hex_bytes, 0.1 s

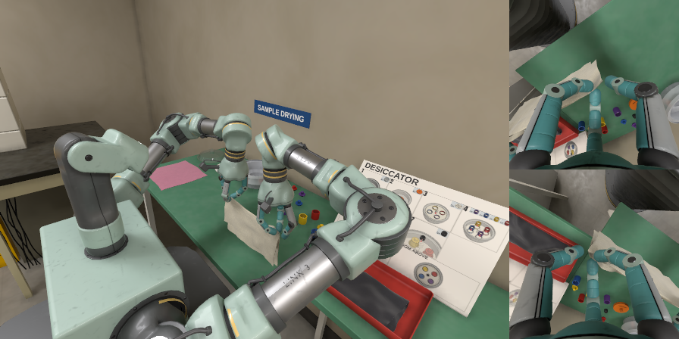R 74 438 531, 9 99 -11, -65 14 75, 12, tips 0 -26 147, 10 3 142, -6 1 143. L -64 437 690, -9 99 11, -64 -15 75, 12, tips 0 27 147, 11 -4 142, -5 0 141. Base. Camera 616, 1 44 90, 100 -3 0

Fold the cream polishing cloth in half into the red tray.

800800800800800800FFF800800800800800800800800800800800800800800800FFF8008008008008008008008008008007EB800
